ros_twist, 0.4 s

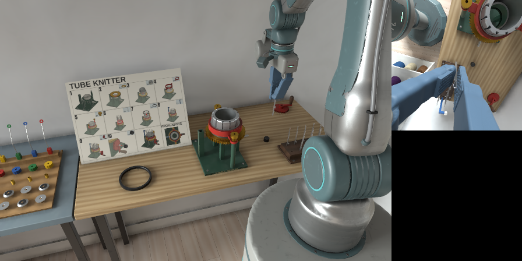R 432 45 266, 0 -2 -100, 96 28 -1, 4. Base. Camera -370 258 727, 80 4 -60, 4 -100 -3

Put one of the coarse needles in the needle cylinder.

twist: {linear: {x: -0.024, y: 0.258, z: 0.076}, angular: {x: -0.05, y: -0.02, z: 0.01}}
gripper: {position: 0.000}
cmd_vel: {linear: {x: 0.000, y: 0.000}, angular: {z: 0.000}}
